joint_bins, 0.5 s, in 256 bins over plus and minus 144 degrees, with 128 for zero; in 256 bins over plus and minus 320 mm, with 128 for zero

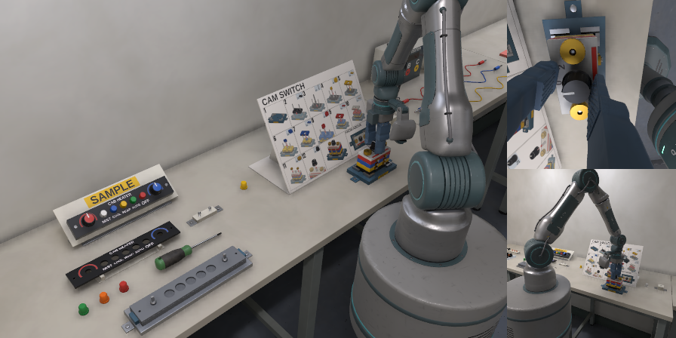R joints 28 30 119 -3 34 -105, 423 -218 92, -7 1 -100, -98 19 7, 39. Torso joints 169. Base. Camera -475 775 956, 69 -42 -59, -52 -86 0

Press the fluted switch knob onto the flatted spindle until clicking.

127 123 127 128 134 128 110 128 128 128 128
